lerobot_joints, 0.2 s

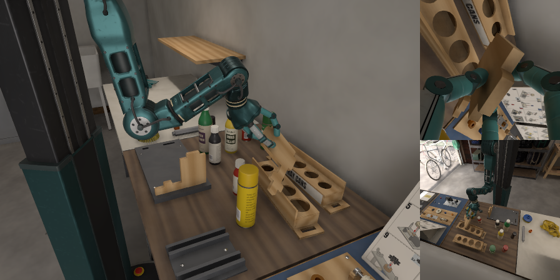R joints -13 1 122 20 -111 41, 463 113 221, 69 7 -72, 66 -47 59, 23, tips 0 -11 153, 21 12 153, -21 12 153. Torso joints 841. Base. Camera 392 -646 619, -12 87 -47, 99 13 -1
{"j1.pos": -13.3, "j2.pos": 1.1, "j3.pos": 122.0, "j4.pos": 20.0, "j5.pos": -111.0, "j6.pos": 40.8, "grip.pos": 16, "thumb_x.pos": 0.0, "thumb_y.pos": -10.8, "thumb_z.pos": 153.4, "index_x.pos": 21.3, "index_y.pos": 12.3, "index_z.pos": 152.9, "middle_x.pos": -21.2, "middle_y.pos": 12.2, "middle_z.pos": 153.1, "t1.pos": 840.6, "forward.pos": 0.0, "left.pos": 0.0, "turn_left.pos": 0.0}

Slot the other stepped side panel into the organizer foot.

{"j1.pos": -13.6, "j2.pos": 1.2, "j3.pos": 122.0, "j4.pos": 19.9, "j5.pos": -110.9, "j6.pos": 41.0, "grip.pos": 6, "thumb_x.pos": 0.0, "thumb_y.pos": 4.8, "thumb_z.pos": 145.6, "index_x.pos": 16.0, "index_y.pos": 9.4, "index_z.pos": 150.9, "middle_x.pos": -14.2, "middle_y.pos": 8.1, "middle_z.pos": 150.6, "t1.pos": 840.7, "forward.pos": 7.2, "left.pos": 0.3, "turn_left.pos": 4.9}
